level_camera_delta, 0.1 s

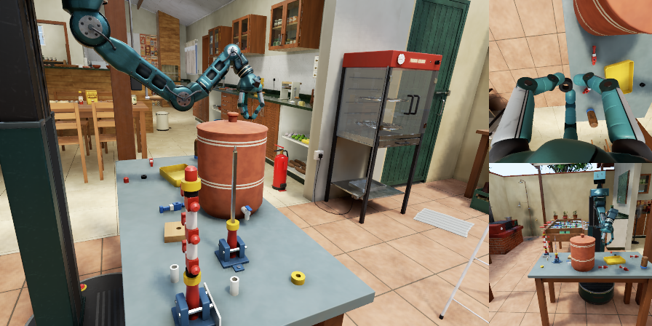R 24 158 1148, 3 100 -9, -98 5 20, 21, tips 0 -20 152, 13 7 151, -19 11 152. Base. Camera 456, 1 30 95, 100 -4 0

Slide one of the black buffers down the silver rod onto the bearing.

R510484446500522497484t500504499i500499499m503498499 B500500500
